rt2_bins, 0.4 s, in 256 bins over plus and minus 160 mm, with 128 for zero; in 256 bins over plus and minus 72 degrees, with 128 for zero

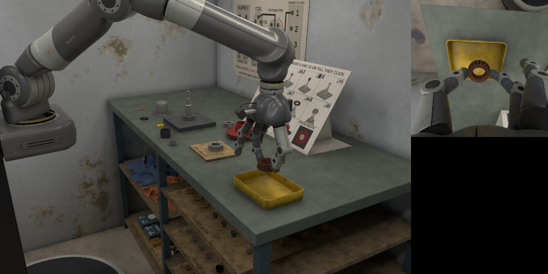R 550 -485 93, -1 0 -100, 6 100 0, 43, tips 0 -35 175, 30 95 176, 0 31 177, -30 95 176. Base. Camera -48 -1168 484, 48 80 -35, 85 -52 -1

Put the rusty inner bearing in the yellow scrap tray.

0 127 120 122 128 128 128 209 128 128 128 128 128 128 128 128 128 128 128 128 128 128 128
